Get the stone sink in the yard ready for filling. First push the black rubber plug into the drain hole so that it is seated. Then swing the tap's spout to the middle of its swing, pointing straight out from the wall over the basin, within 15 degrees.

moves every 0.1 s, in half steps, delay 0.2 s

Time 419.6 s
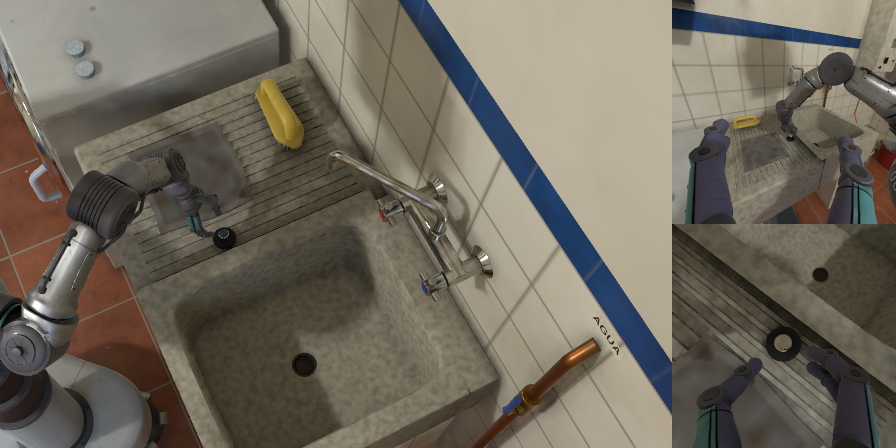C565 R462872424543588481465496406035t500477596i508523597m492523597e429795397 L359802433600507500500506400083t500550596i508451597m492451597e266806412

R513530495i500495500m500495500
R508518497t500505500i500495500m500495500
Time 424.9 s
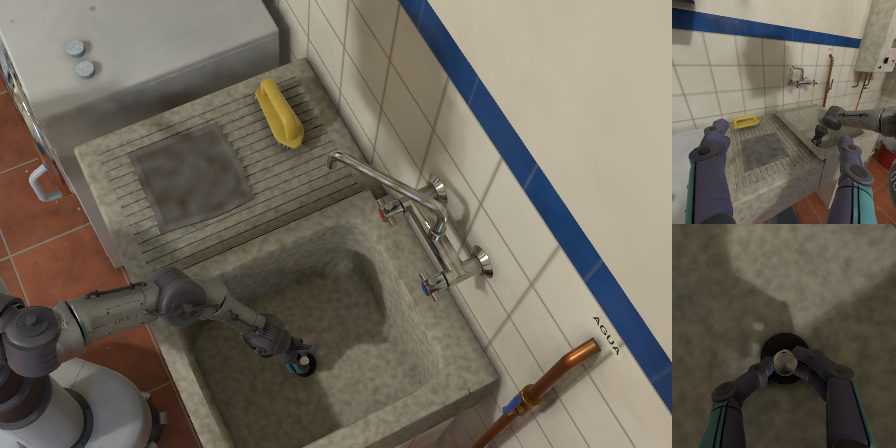C565 R506924373542591495494498400012t500488596i508512597m492512597e450844377 L359802433600507500500506400083t500550596i508451597m492451597e266806412

R500504498t500499500i500501500m500501500
R502504498496500498500t500499500
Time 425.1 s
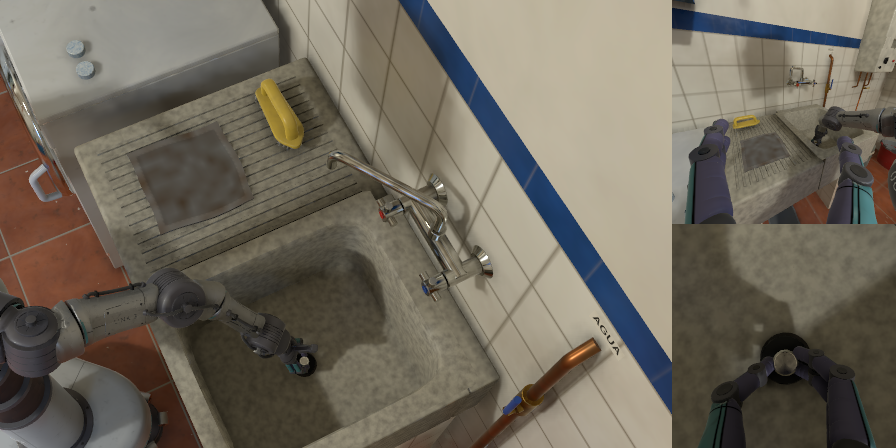C565 R506924373542591495494498400015t500487596i508514597m492513597e450845377 L359802433600507500500506400083t500550596i508451597m492451597e266806412

R504502498492500497500t500497500i500503500m500503500
R504504500489500495500t500496500i500504500m500504500
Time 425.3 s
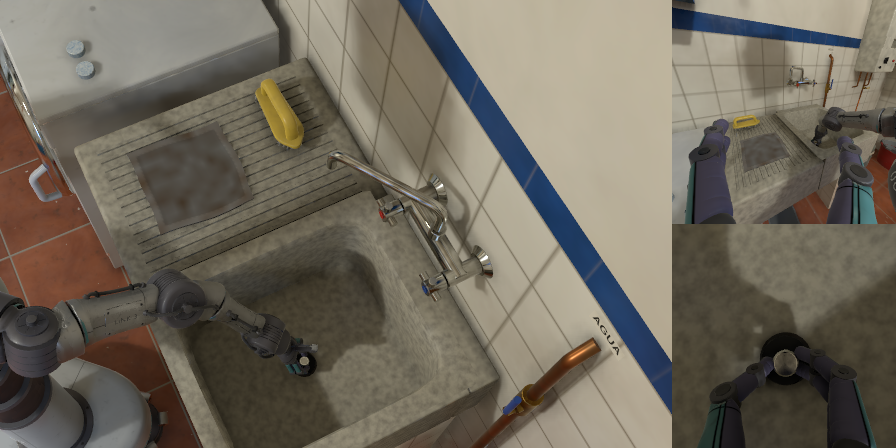C565 R506925373542591495494497400016t500486596i508514597m492513597e450846377 L359802433600507500500506400083t500550596i508451597m492451597e266806412

R504506500489500495500
R502510500
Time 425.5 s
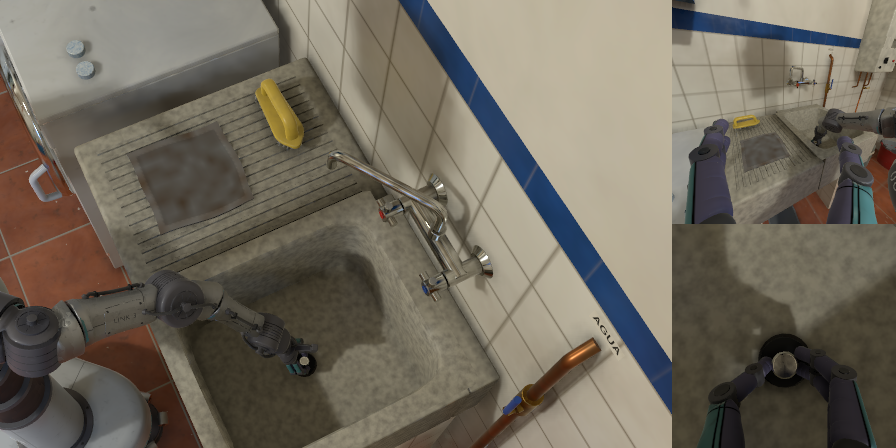C565 R506925372543590492494494400019t500485596i508515597m492514597e448848378 L359802433600507500500506400083t500550596i508451597m492451597e266806412

R502514500m500504501
R500516500
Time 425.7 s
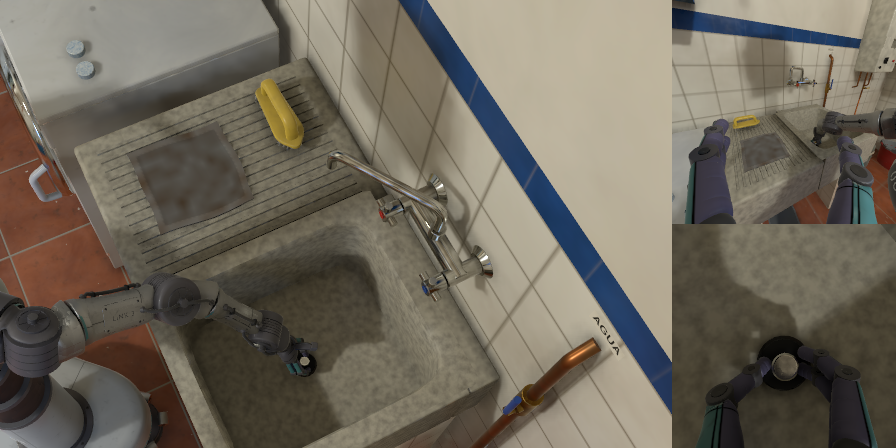C565 R507925372545589488494490401021t500484596i508517597m492515596e447850378 L359802433600507500500506400083t500550596i508451597m492451597e266806412

R500518498500500500500t500497501
Rt500495502
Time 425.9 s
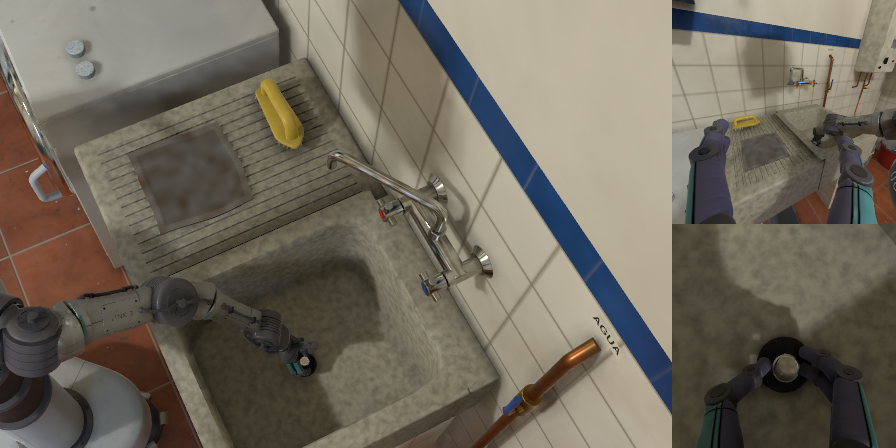C565 R507926373545588488494490401021t500485595i508518597m492516595e447851377 L359802433600507500500506400083t500550596i508451597m492451597e266806412

hold
Rt500494503m500502503
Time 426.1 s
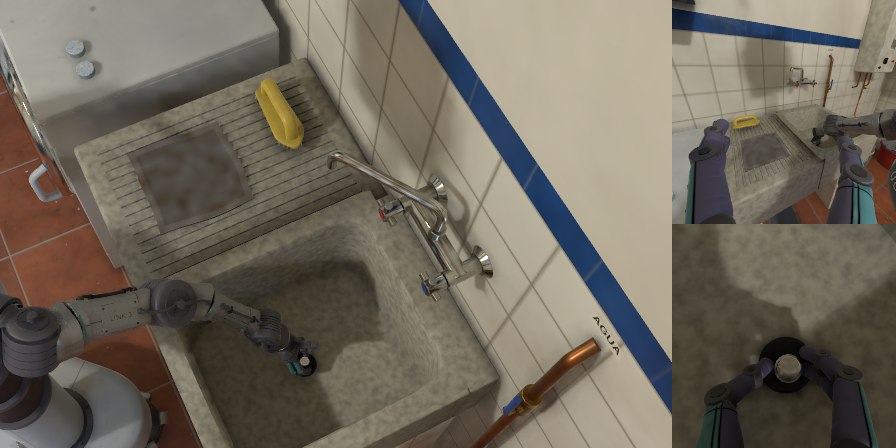C565 R507926373546588488494490401021t500486594i508518597m492518595e446852377 L359802433600507500500506400083t500550596i508451597m492451597e266806412

Rt500493503
Rt500492503
R499510494t500491503m500501504 L506494499
R499500494t500490503e497496492 L506484499e500484500
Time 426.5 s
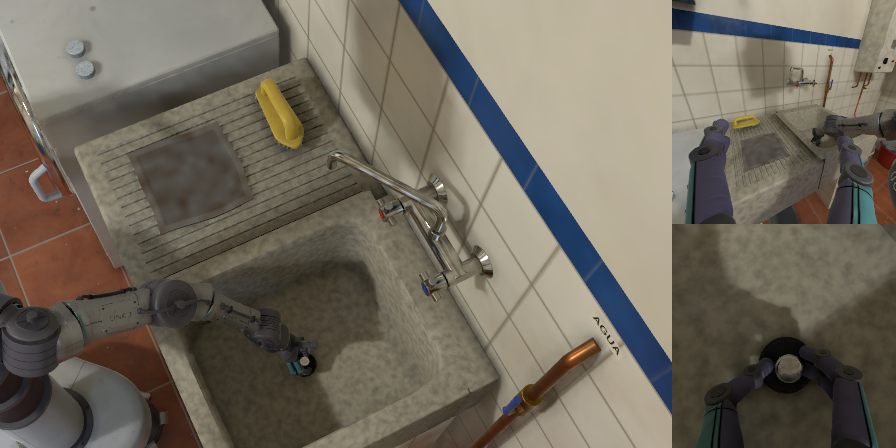C565 R507926373546588488494490401021t500486594i508518597m492518595e446852377 L359802433600507500500506400083t500550596i508451597m492451597e266806412

R500488496e497486488 L506472499e500472500
R500470498t500492502m500504503e497470494 L502462500e500462500
